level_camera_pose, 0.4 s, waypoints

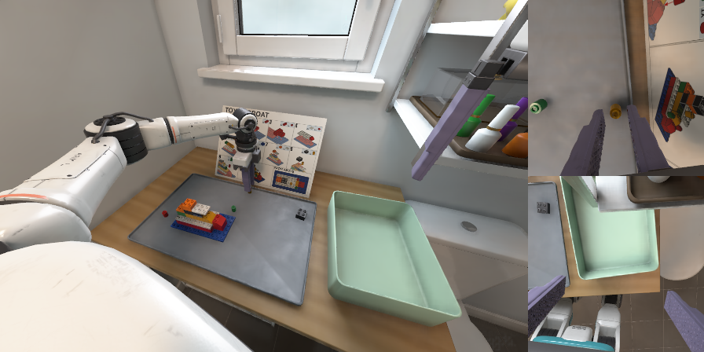R 281 153 161, 0 100 0, 85 0 -52, 128. L -57 467 501, 0 100 0, 28 0 96, 29. Base. Head 31 40. Camera 512, 0 64 77, 100 0 0
R570538290500600500585500448128 L486617375500600500528500596029 B500500500 E500500

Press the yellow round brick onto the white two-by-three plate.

L486621375500600500528500596029
